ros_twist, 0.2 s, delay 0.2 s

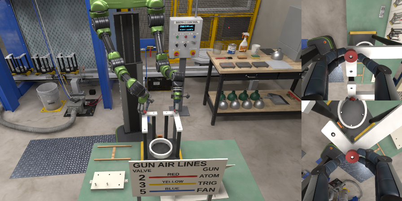R 656 -3 345, 0 1 -100, 70 -72 -1, 27, tips 0 -23 145, 12 21 146, -12 22 146. L 700 217 345, 0 0 -100, 96 -29 0, 27, tips 0 22 146, 12 -22 147, -12 -22 147. Base. Camera 1797 -203 1221, -81 17 -56, 22 97 -2

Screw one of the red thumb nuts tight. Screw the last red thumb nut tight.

right_twist: {linear: {x: 0.002, y: 0.000, z: -0.005}, angular: {x: -0.03, y: -0.01, z: -1.83}}
right_gripper: {position: 0.009}
right_thumb: {thumb_x: 0.000, thumb_y: 0.057, thumb_z: -0.020}
right_index: {index_x: 0.000, index_y: -0.045, index_z: -0.018}
right_middle: {middle_x: 0.000, middle_y: -0.038, middle_z: -0.015}
left_twist: {linear: {x: 0.000, y: -0.002, z: 0.001}, angular: {x: 0.00, y: 0.00, z: -1.81}}
left_gripper: {position: 0.009}
left_thumb: {thumb_x: 0.000, thumb_y: -0.049, thumb_z: -0.021}
left_index: {index_x: 0.000, index_y: 0.040, index_z: -0.013}
left_middle: {middle_x: 0.000, middle_y: 0.036, middle_z: -0.014}
cmd_vel: {linear: {x: 0.000, y: 0.000}, angular: {z: 0.00}}
